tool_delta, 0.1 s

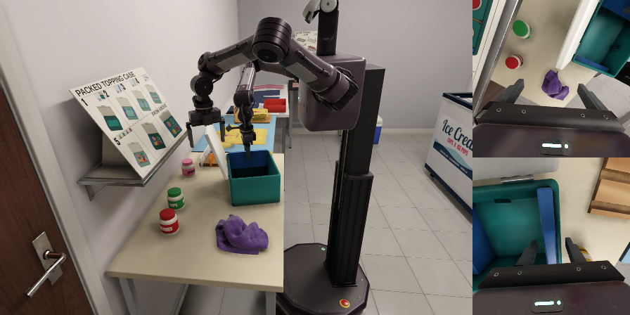R 25 601 1304, 0 100 1, -8 -1 100, 56. L -130 395 991, 0 100 0, 94 0 35, 110. Base. Camera 736, -2 43 90, 100 5 0

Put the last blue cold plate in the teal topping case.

R500501500500500500460 L500500500 B500500500
